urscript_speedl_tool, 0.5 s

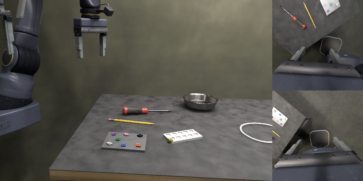R -335 57 491, 0 100 0, -75 0 -67, 110. L -158 99 827, -1 100 0, -69 0 -73, 86. Camera 1194, 1 27 96, 100 -2 0

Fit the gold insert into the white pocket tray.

speedl(in_tool([0.001, 0.000, -0.001, 0.00, 0.00, 0.00]), a=5) # right
rq_move(0) # right
speedl(in_tool([0.222, -0.030, 0.070, 0.01, 0.01, -0.37]), a=5) # left
rq_move(200) # left
